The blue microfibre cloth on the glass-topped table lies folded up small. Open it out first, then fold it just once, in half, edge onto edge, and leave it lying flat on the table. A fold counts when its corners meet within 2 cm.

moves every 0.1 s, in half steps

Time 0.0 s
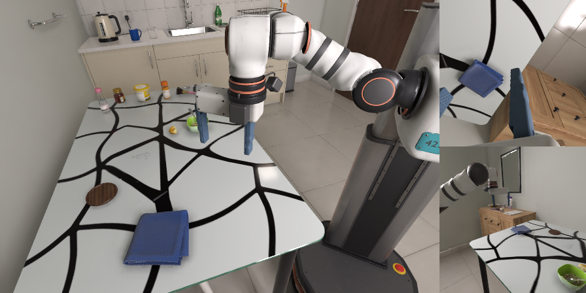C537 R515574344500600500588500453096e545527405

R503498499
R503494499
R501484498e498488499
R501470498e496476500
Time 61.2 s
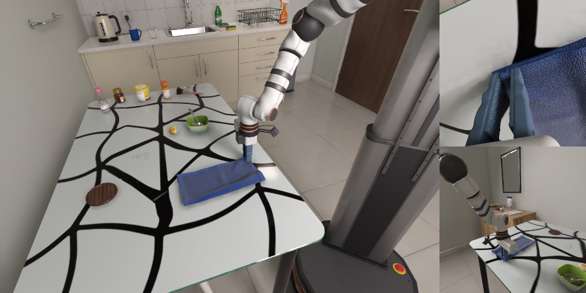C537 R524636411500600500525500403017e566526422

R504500491
R503496488
R502476492
R500458491502500501512
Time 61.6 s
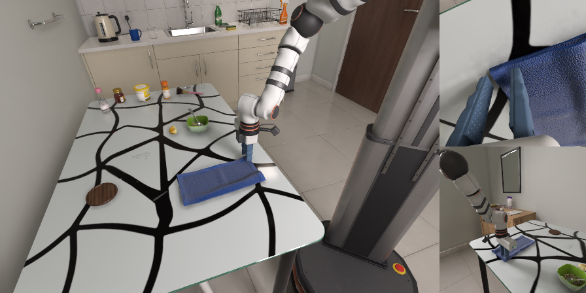C537 R525632409499600500525500403035e565524423

R501452470
R500452443498500499519
R497458420498498499500
R496466403500498500522
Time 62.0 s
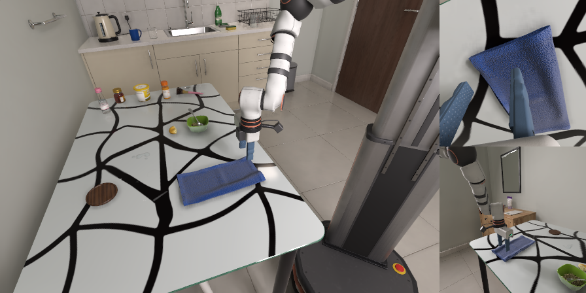C537 R524623396499600500526500403066e557513424

R496470399
R495472405498498499514
R497476421
R499482440
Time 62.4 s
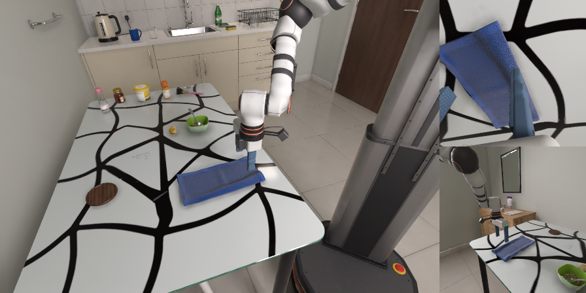C537 R522617377499600500527500404090e555518420

R501490465
hold
R501500498500500500500
hold
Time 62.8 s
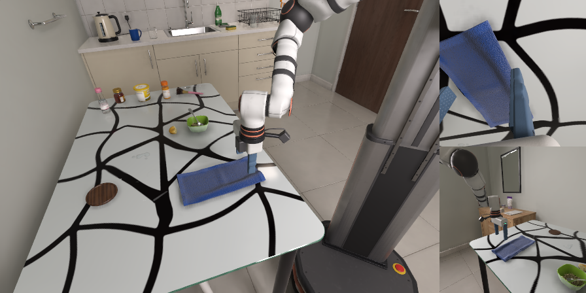C537 R522617375500600500527500404090e556521419

hold
hold
hold
hold
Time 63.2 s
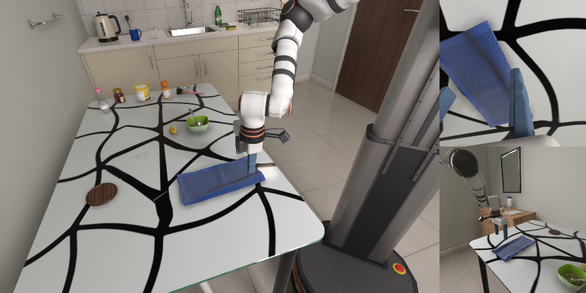C537 R522617375500600500527500404090e556521419

hold
hold
hold
hold
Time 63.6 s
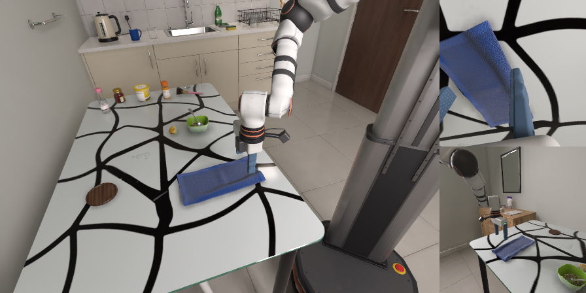C537 R522617375500600500527500404090e556521419

hold
hold
hold
hold
